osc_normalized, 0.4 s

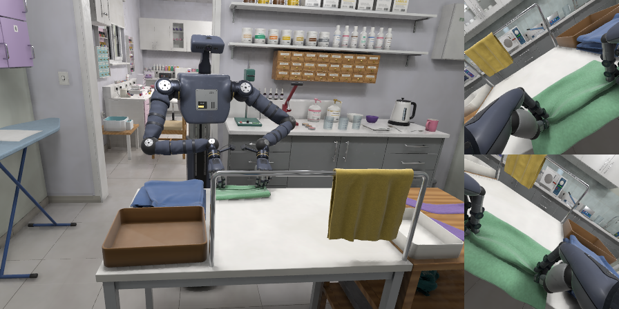R 465 9 29, 22 10 -97, 97 -14 20, 0, tips 16 38 125, 23 52 126, 5 55 125, -13 47 122, -28 49 109. L 496 184 30, 18 -17 -97, -96 17 -21, 0, tips 15 -38 124, 21 -52 126, 4 -52 124, -13 -48 122, -28 -49 110. Base. Camera 1730 -333 614, -91 28 -31, 28 96 4

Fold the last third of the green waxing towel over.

[-0.005, 0.002, 0.020, 0.007, 0.005, 0.007, 1.00, -0.015, -0.133, 0.062, 0.015, 0.117, 0.046, -0.005, 0.071, 0.019, -0.004, 0.065, 0.005, -0.010, 0.063, 0.006, -0.004, -0.002, 0.018, 0.000, 0.000, 0.000, 1.00, -0.015, 0.133, 0.059, 0.013, -0.113, 0.043, -0.004, -0.075, 0.019, -0.004, -0.066, 0.001, -0.010, -0.066, 0.006, 0.000, 0.000, 0.000]
